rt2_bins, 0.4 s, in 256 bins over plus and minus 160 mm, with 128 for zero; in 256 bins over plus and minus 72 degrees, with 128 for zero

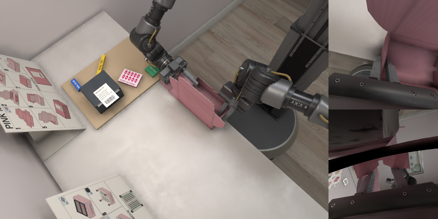R 415 -195 56, -3 99 -16, -100 -3 -1, 42. L 400 -36 33, 44 -1 -90, 3 -100 2, 13. Base. Camera 742 107 864, -22 -34 -91, -74 67 -7

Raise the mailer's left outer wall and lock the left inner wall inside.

0 128 128 128 128 128 128 154 128 128 130 128 129 128 235 128 128 128
